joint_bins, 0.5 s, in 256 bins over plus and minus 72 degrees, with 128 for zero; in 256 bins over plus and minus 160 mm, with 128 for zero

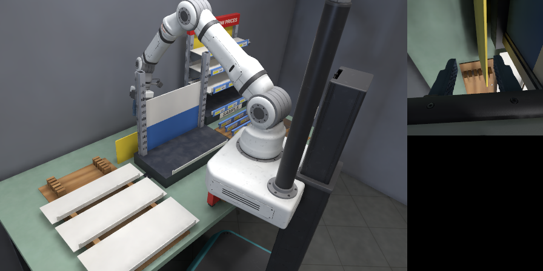R joints 10 53 89 23 46 -103, 642 -35 185, -5 29 -96, -97 22 12, 50. Torso joints 569. Base. Camera -192 884 937, 39 -72 -57, -85 -52 8

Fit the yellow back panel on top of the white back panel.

127 131 129 130 125 127 115 128 128 128 128
